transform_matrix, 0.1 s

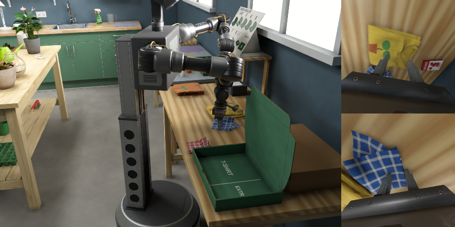R 392 5 834, 1 5 -100, -12 -99 -5, 34. L 409 271 951, 9 -11 -99, 94 34 5, 51. Base. Camera 459 -1657 1658, -19 89 -41, 98 20 -2
right matrix: 0.992 -0.123 0.010 0.392 -0.124 -0.991 0.048 0.005 0.003 -0.049 -0.999 0.834; gripper: 0.034
left matrix: -0.332 0.939 0.090 0.409 0.933 0.341 -0.113 0.271 -0.137 0.046 -0.989 0.951; gripper: 0.051
base: 0.000 0.000 0.000

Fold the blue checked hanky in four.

right matrix: 0.992 -0.123 0.009 0.391 -0.124 -0.991 0.048 0.005 0.003 -0.049 -0.999 0.831; gripper: 0.027
left matrix: -0.332 0.939 0.089 0.409 0.933 0.341 -0.113 0.271 -0.137 0.046 -0.990 0.951
